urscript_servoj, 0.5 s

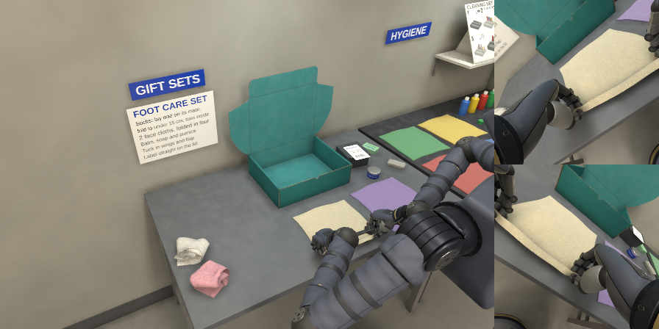R joints 73 20 -118 120 -162 81 -65, 400 -1 821, 4 7 -100, 99 10 5, 2, tips 16 42 122, 21 58 124, 4 58 125, -12 55 121, -28 57 109. L joints 5 53 -40 130 11 -65 58, 406 203 822, 4 -7 -100, -100 7 -5, 0, tips 16 -42 122, 21 -57 125, 4 -57 124, -13 -53 122, -27 -56 110. Torso joints 721. Base. Camera -255 775 1809, 75 -31 -58, -41 -91 -3
servoj([1.2730, 0.3435, -2.0512, 2.0894, -2.8271, 1.4173, -1.1398]) # right
rq_move(251) # right
set_thumb([0.016, 0.042, 0.122]) # right
set_index([0.021, 0.058, 0.124]) # right
set_middle([0.004, 0.058, 0.125]) # right
set_ring([-0.012, 0.055, 0.121]) # right
set_little([-0.028, 0.057, 0.109]) # right
servoj([0.0803, 0.9286, -0.7030, 2.2655, 0.1918, -1.1344, 1.0076]) # left
rq_move(254) # left
set_thumb([0.016, -0.042, 0.122]) # left
set_index([0.021, -0.057, 0.125]) # left
set_middle([0.004, -0.057, 0.124]) # left
set_ring([-0.013, -0.053, 0.122]) # left
set_little([-0.027, -0.056, 0.110]) # left
set_torso([0.721])
set_base([0.000, 0.000, 0.0000])

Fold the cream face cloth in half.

servoj([1.3317, 0.3906, -1.9938, 2.1251, -2.7169, 1.3626, -1.1779]) # right
rq_move(255) # right
set_thumb([0.017, 0.054, 0.117]) # right
set_index([0.021, 0.049, 0.121]) # right
set_middle([0.004, 0.055, 0.123]) # right
set_ring([-0.012, 0.054, 0.121]) # right
set_little([-0.028, 0.056, 0.109]) # right
servoj([0.1493, 0.9596, -0.6606, 2.2935, 0.3668, -1.1779, 0.9834]) # left
rq_move(255) # left
set_thumb([0.017, -0.055, 0.117]) # left
set_index([0.020, -0.047, 0.122]) # left
set_middle([0.004, -0.053, 0.123]) # left
set_little([-0.027, -0.055, 0.110]) # left
set_base([0.000, 0.000, 0.0001])
